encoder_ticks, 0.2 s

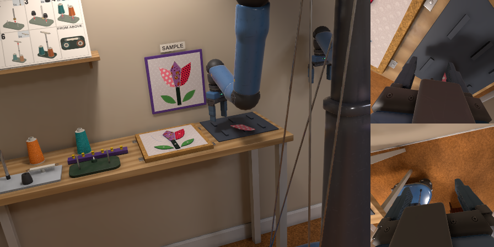R joints 19 28 80 0 -108 -19, 567 -380 141, 0 0 -100, 0 -100 0, 94. L joints -2 9 97 0 -105 29, 489 205 79, 0 1 -100, 46 -89 0, 64. Torso joints 742. Base. Camera -919 711 614, 91 -22 -35, -28 -96 -10
2261,2361,2962,2048,820,1835,94,2029,2148,3148,2044,850,2378,64,742,0,0,2048

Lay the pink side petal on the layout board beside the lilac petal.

2261,2361,2963,2048,820,1835,94,1970,2134,3165,2051,847,2655,64,742,0,0,2048
